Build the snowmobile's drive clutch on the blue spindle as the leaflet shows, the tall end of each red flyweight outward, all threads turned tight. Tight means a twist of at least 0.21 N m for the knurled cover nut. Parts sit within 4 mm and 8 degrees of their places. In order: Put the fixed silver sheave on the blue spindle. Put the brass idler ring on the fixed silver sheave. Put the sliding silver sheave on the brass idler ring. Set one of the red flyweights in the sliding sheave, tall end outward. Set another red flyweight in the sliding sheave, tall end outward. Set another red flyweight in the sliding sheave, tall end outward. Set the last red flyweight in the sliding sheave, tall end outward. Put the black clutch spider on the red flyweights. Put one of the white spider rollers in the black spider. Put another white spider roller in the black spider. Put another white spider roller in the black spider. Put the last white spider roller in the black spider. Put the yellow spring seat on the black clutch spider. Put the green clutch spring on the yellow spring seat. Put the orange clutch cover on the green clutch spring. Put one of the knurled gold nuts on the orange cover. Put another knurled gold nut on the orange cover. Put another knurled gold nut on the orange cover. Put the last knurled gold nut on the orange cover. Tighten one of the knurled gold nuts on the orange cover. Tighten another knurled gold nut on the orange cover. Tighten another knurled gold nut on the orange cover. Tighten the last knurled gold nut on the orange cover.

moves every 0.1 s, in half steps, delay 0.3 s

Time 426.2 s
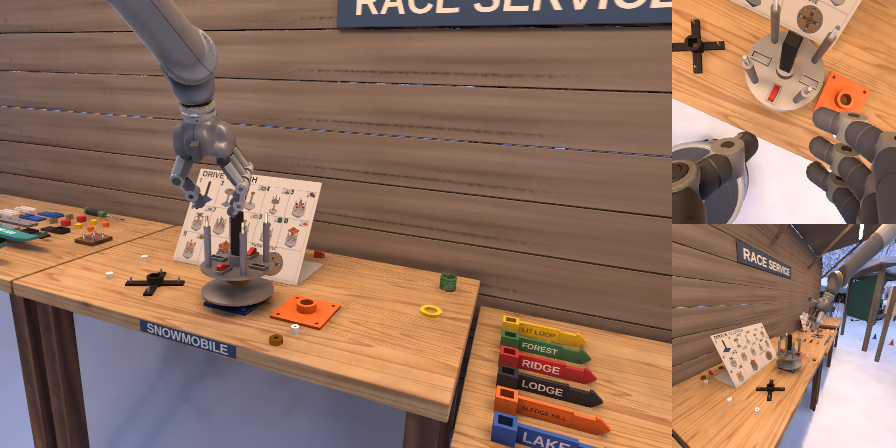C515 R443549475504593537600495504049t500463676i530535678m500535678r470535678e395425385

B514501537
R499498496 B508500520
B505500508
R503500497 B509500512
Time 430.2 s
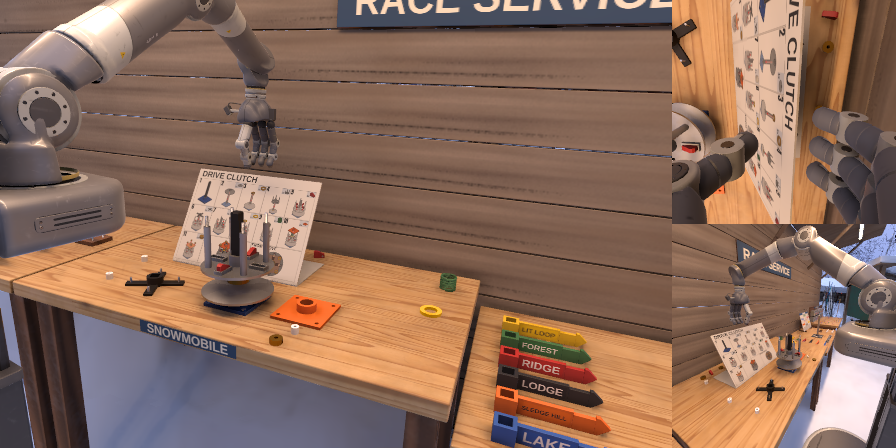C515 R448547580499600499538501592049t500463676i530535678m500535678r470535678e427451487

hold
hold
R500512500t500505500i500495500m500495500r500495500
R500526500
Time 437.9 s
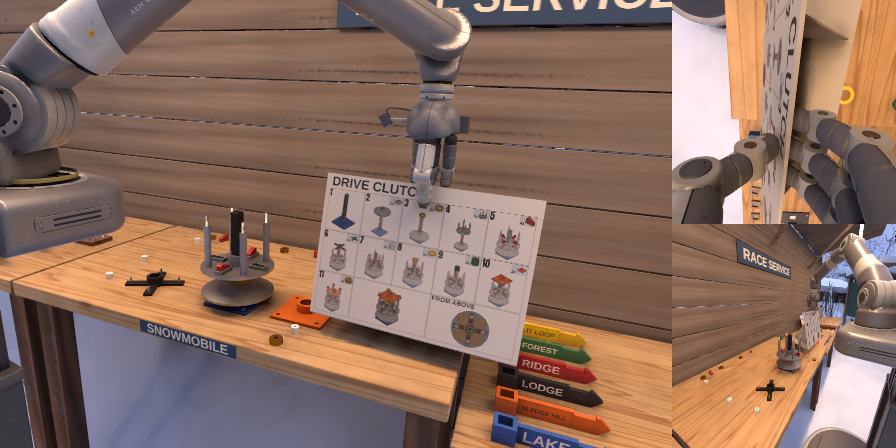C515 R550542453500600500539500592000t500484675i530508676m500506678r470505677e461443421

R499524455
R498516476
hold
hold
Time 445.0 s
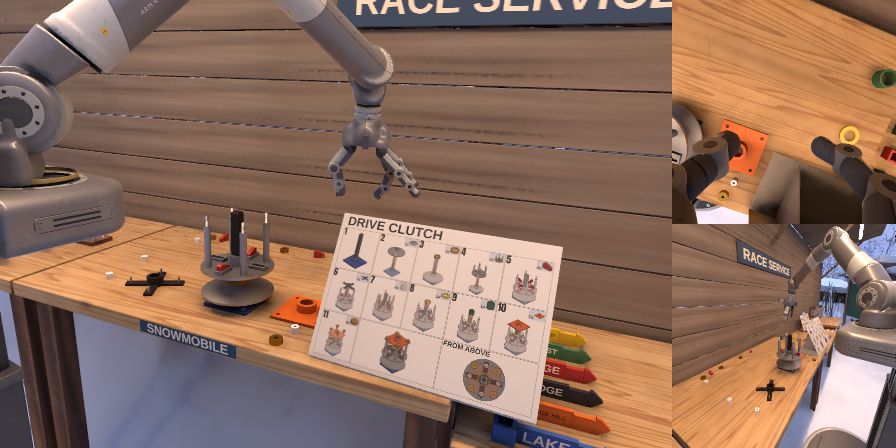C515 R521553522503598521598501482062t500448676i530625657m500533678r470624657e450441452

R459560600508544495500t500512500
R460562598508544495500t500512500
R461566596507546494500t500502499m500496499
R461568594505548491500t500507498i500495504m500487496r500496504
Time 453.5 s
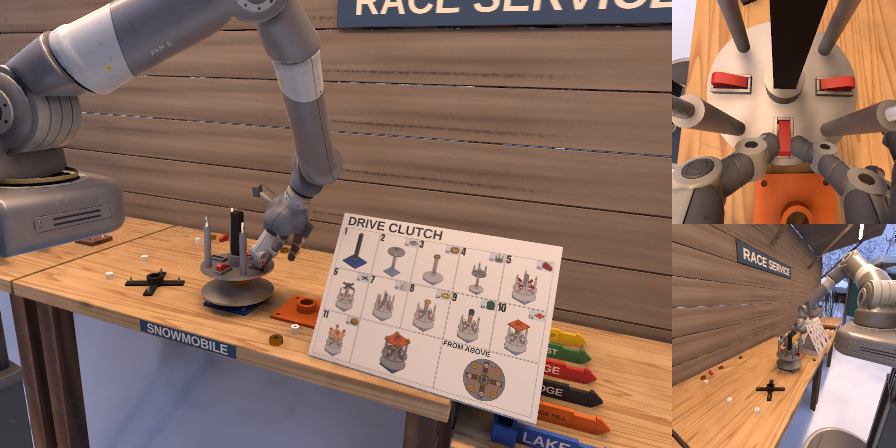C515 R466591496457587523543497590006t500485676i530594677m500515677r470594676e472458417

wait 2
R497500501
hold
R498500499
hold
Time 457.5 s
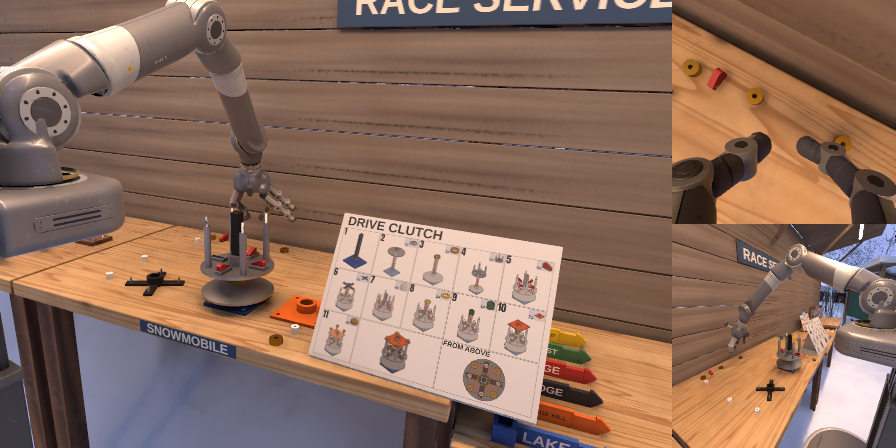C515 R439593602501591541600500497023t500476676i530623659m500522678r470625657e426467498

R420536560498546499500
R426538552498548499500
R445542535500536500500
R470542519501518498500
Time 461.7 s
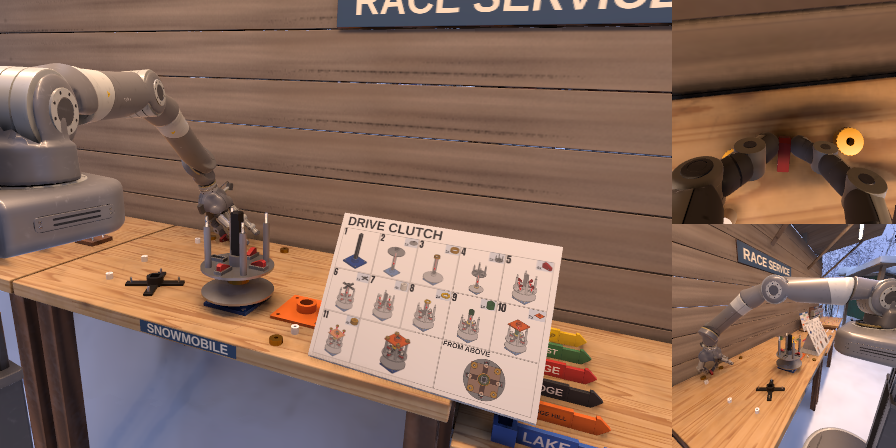C515 R414616622520593532585500447008t500484676i530621660m500515678r470623659e390501516

R501452498i500492505r500492506
R500456500i500492505r500492505
R500474500i500492505m500486494r500492505
Ri500492505r500492505
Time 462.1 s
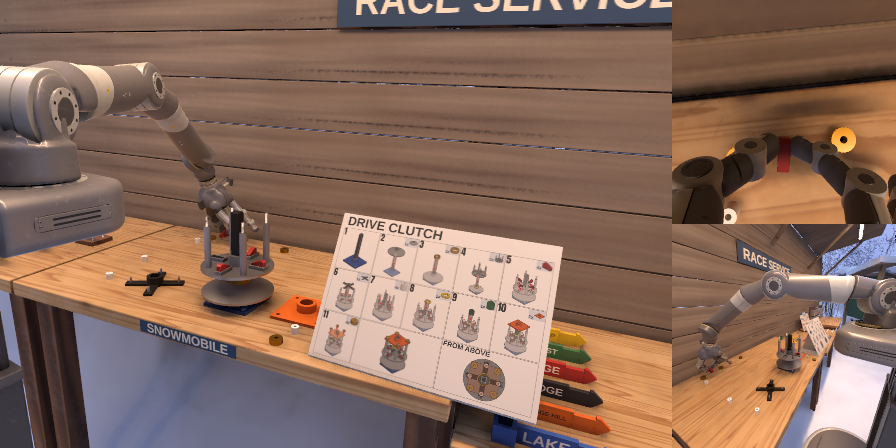C515 R414609622520593532585500447007t500485675i530611667m500515678r470613666e390495515

Ri500492505r500492505
Ri500494503r500492504
R499496497500498500500
R490486488500494500500
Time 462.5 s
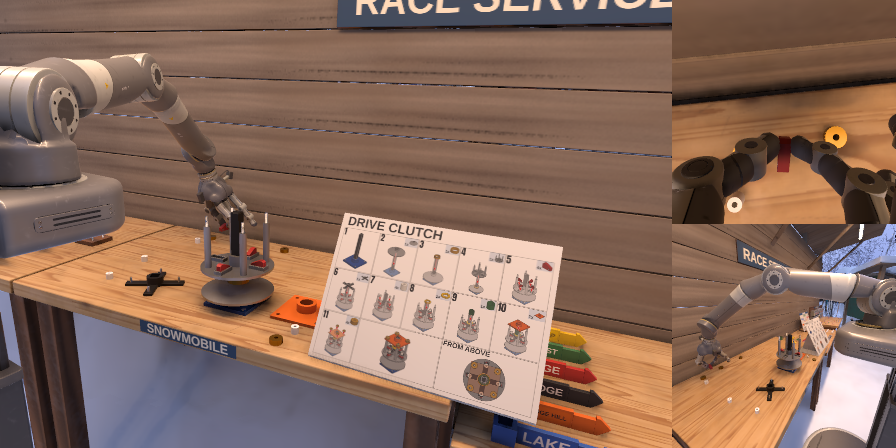C515 R414606622520593532585500447007t500485676i530601674m500515678r470603673e390493515

R478476473500486500500i500497501r500496501
R460474453500468500500
R446476438500450500500
R432480428497444501500e534412466
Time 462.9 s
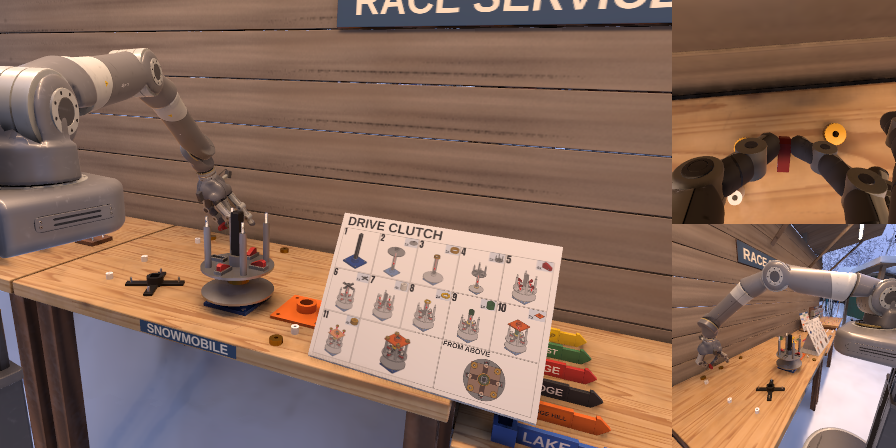C515 R411603619518593533588500452007t500485676i530597675m500515678r470596675e390486513

R426484424497444501500e536426466
R420488422498446499500e531438469
R417494419498448499500e525448471
R415498418497450501500
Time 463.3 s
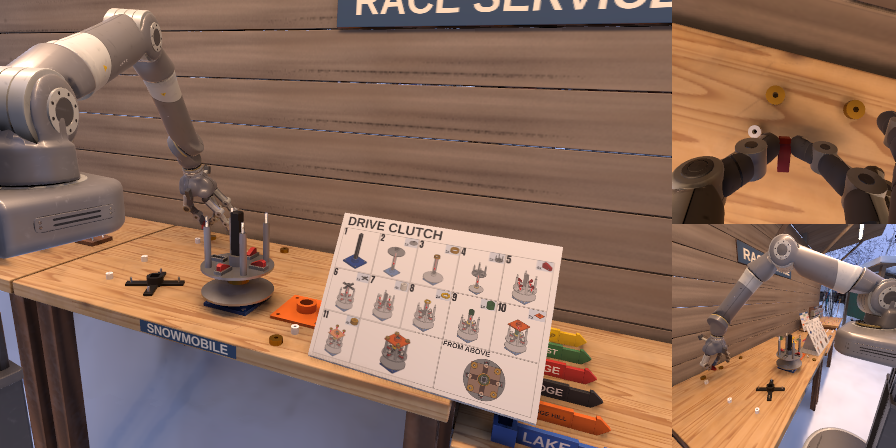C515 R397599604504593537600499490007t500485676i530595676m500515678r470594676e394467506

R416504420497452501500
R416510422497452501500
R416514422497452501500
R417518425500450500500
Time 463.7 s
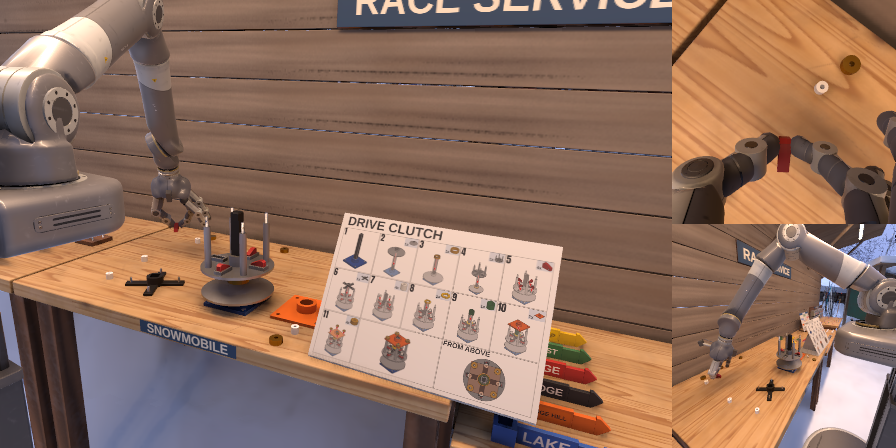C515 R375598584489593536594498533007t500485676i530595676m500515678r470594676e398457501

R415524429500448500500
R416532433497446501500
R421536443497444501500
R430538458500450500500
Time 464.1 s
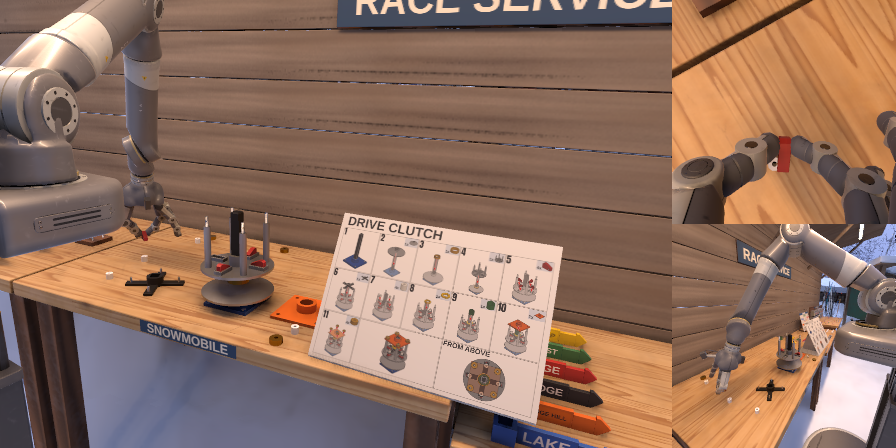C515 R358602569478593530577497563007t500485676i530595676m500515678r470594676e398455500

R439540474500460500500
R451538495499478502500
R467532509499494502500
R482518508
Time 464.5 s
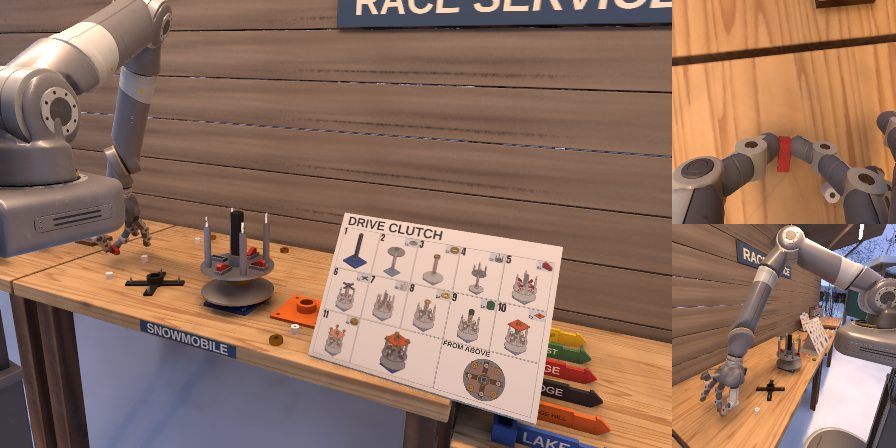C515 R342611559469593520548497587007t500485676i530595676m500515678r470594676e400464505

R495508502
hold
hold
hold
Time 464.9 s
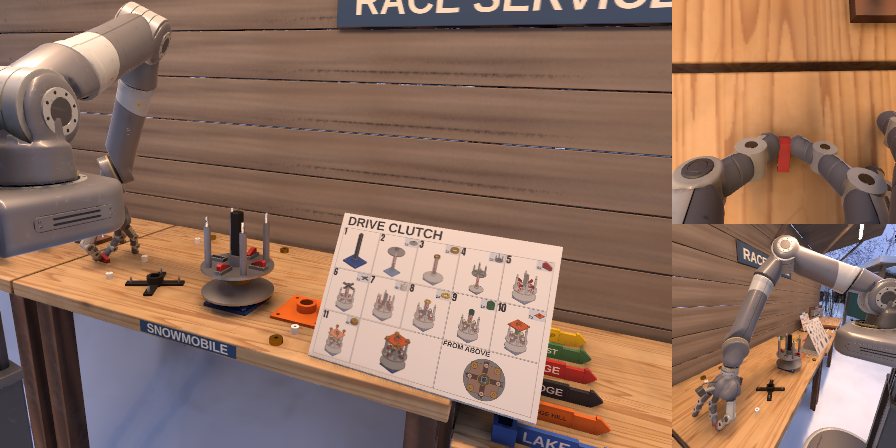C515 R337615560468593519546498589007t500485676i530595676m500515678r470594676e398470507

Rt500506497m500490496
R501500498t500502499m500496499
Rt500499500m500501500
R500498500t500498500m500502500
Rt500497500m500503500
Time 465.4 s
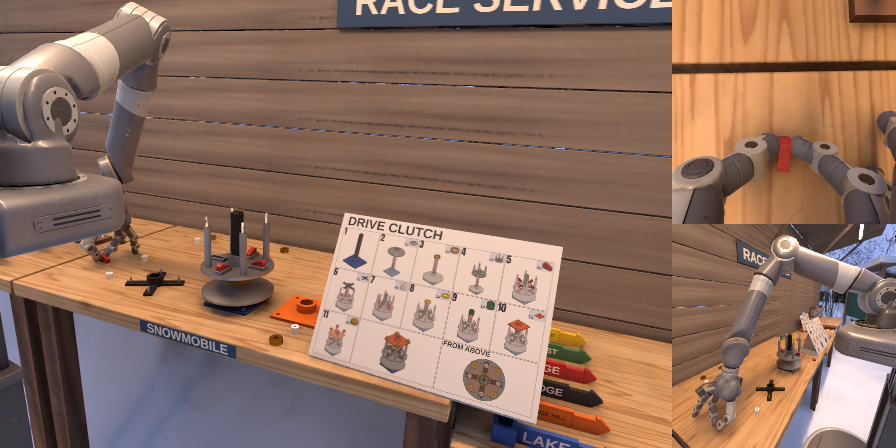C515 R337616560468593519546498589007t500484676i530595676m500515678r470594676e398470507

Rt500496500m500504500
Rt500490500i500514492m500509500r500514493
R503498499i500520489m500507500r500517491
R515484493499500497500t500493500i500520488m500505500r500521488e516486491
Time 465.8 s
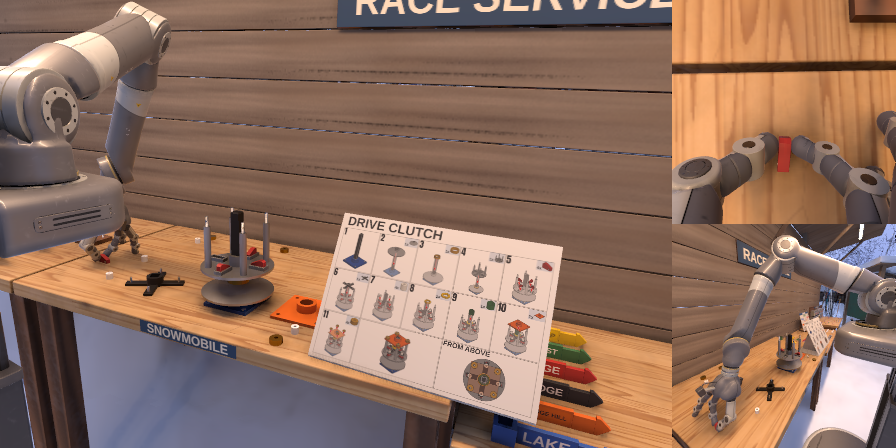C515 R337615560468593519546498589013t500482676i530595676m500518678r470594676e398470507

R526468488498500495500i500515489r500514491
R523462489491500484500i500510492r500512491
R513466494482500468500i500507494r500508493
R497472503477498458500
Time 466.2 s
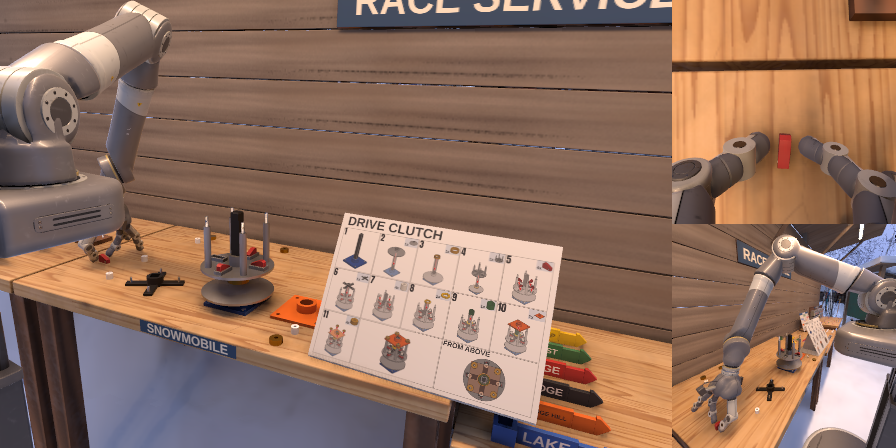C515 R339613559469593519546498589029t500473676i530616665m500525678r470614665e400466506

R484476509476498455500
R479484511474500454500i500503497
R474490514475500452500
R474498514478500456500r500501500
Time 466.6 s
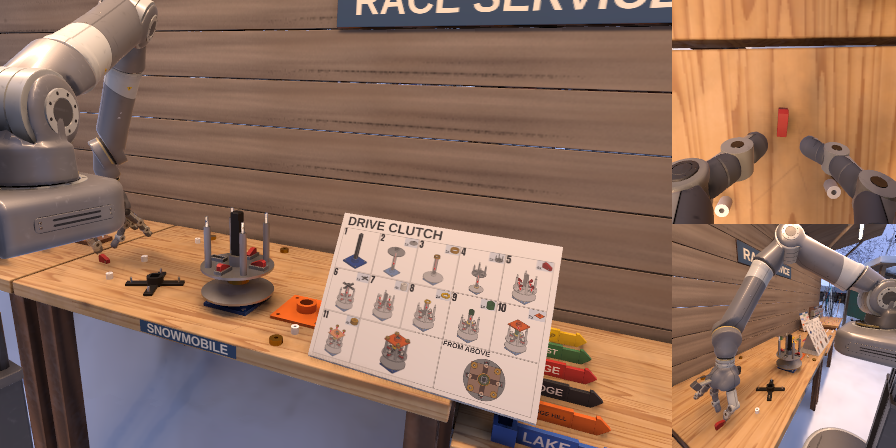C515 R342606558492600506545498589030t500472676i530622659m500526678r470623658e385463505

R474506512479500458500
R483516506483500466500
R489528502490500479500
R496524501495498490500
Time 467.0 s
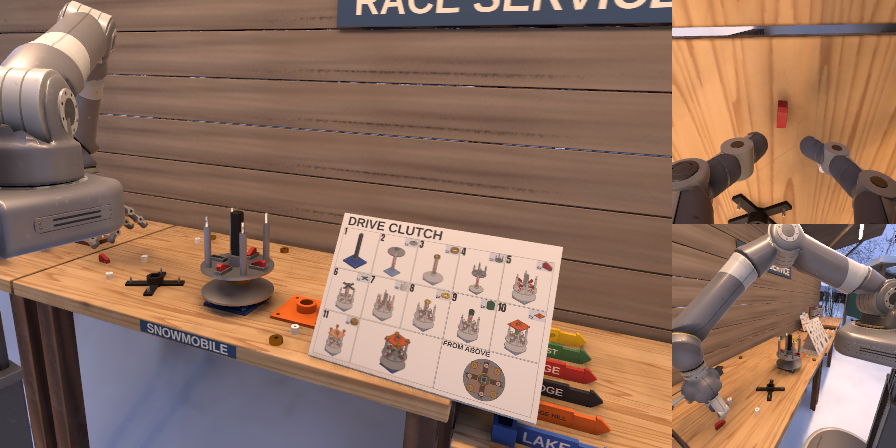C515 R338604561525596488545500589030t500472676i530622659m500526678r470625657e361478507

R500510500
hold
hold
hold
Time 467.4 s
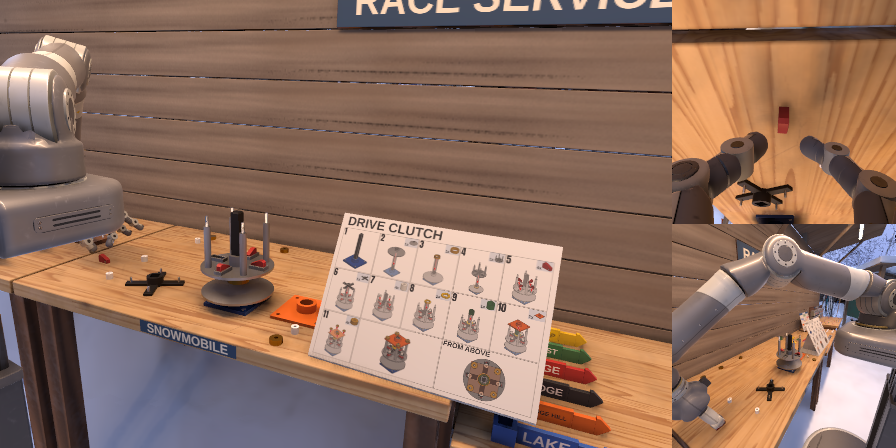C515 R336609561538591481545501589030t500472676i530622659m500526678r470625657e353489507

R501502498t500501500i500502498m500499500
R503512499502504501500t500505500m500495500
R503524499502506501500
R503528499500504500500t500505500i500503497m500495500
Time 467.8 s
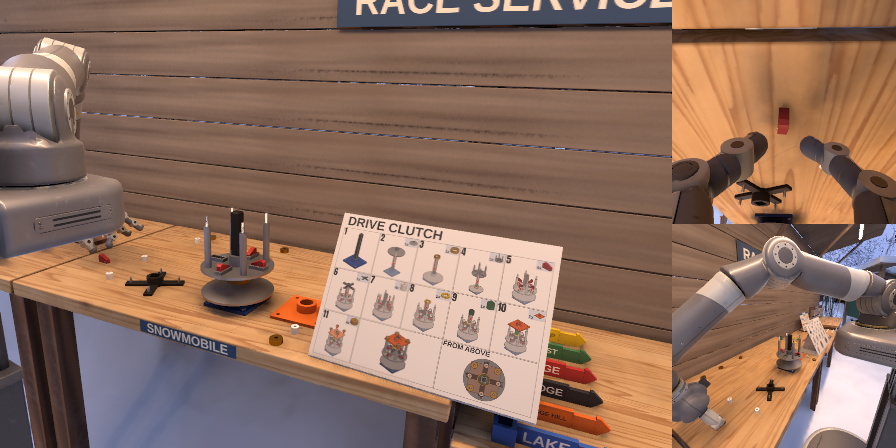C515 R336609561538591481545500589030t500472676i530622659m500526678r470625657e353489507

R500524500t500505500m500495500
R500516500t500505500m500495500
R500510500t500505500m500495500
Rt500505500m500495500
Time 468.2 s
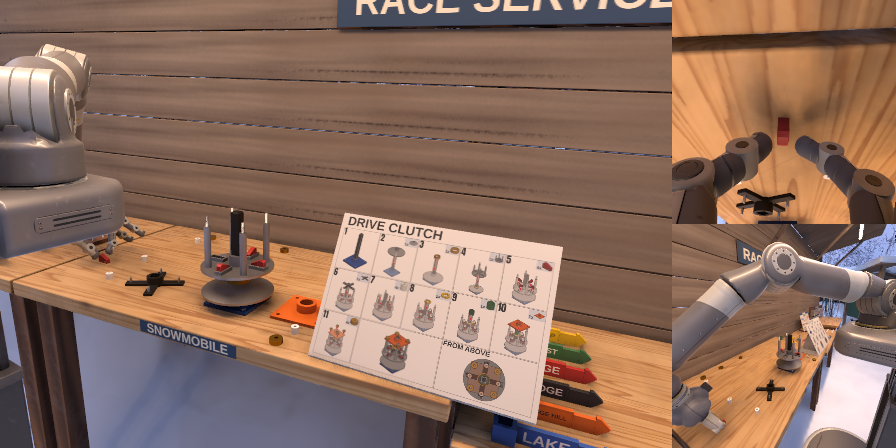C515 R336615561537591480547500588019t500478676i530621660m500520678r470625657e353493508

R501502498t500505500m500495500
Rt500501500m500499500
Rt500503498i500503497m500494497r500498501
Rt500506497i500499501m500488495r500495505
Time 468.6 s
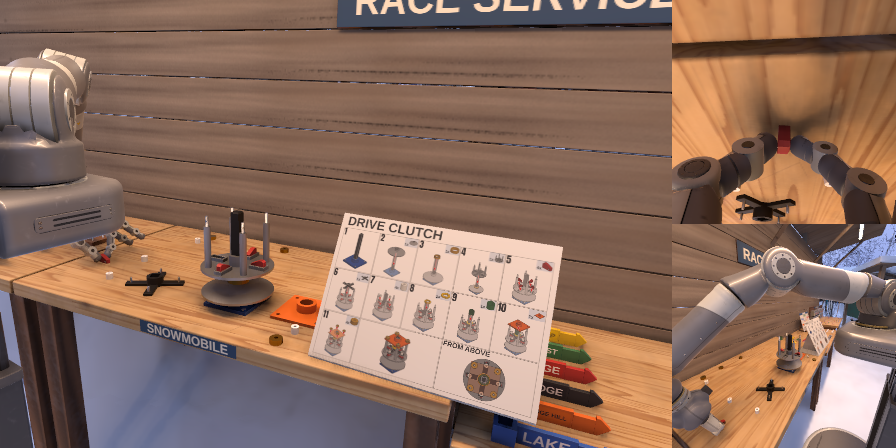C515 R336616561537591480547500588009t500483676i530621660m500515679r470625657e353494508

R500496500t500509496i500495504m500485493r500493506
R500476500i500493506m500486494r500492506
R505454498i500492506r500492506
R528440487501500498500i500493505r500492506e525434494
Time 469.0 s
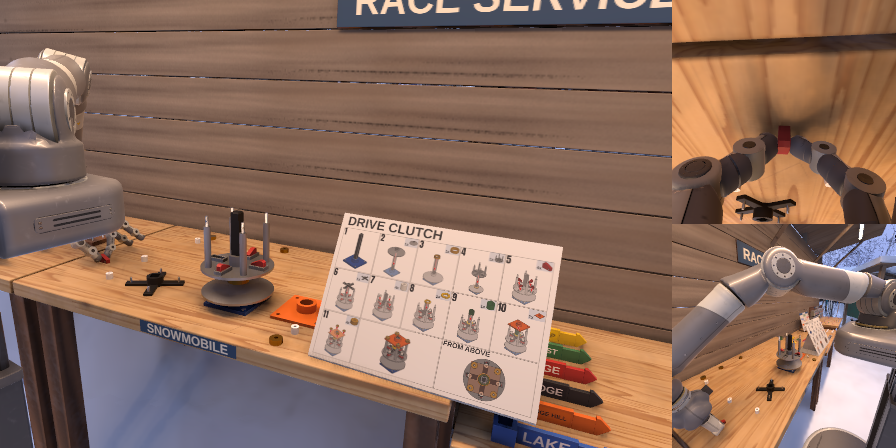C515 R336616561537591480547500588007t500483675i530619662m500514678r470620661e353494508

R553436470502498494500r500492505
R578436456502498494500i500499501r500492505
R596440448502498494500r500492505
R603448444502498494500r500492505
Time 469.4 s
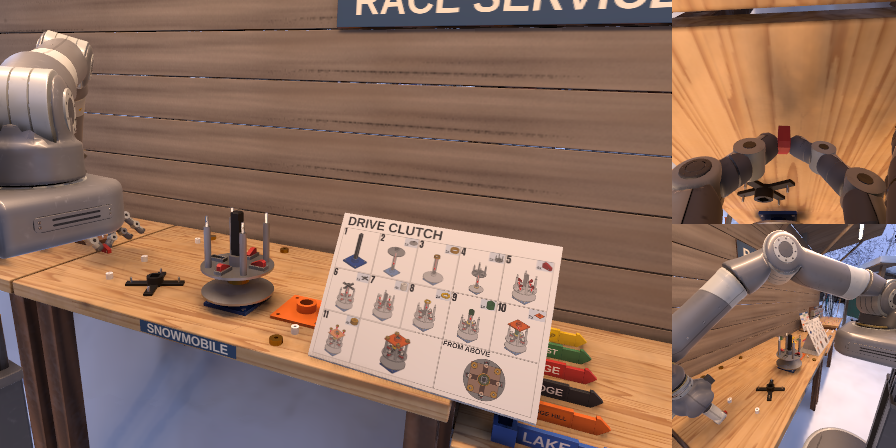C515 R342604558539590482546498589007t500483675i530607671m500514678r470610668e358479506

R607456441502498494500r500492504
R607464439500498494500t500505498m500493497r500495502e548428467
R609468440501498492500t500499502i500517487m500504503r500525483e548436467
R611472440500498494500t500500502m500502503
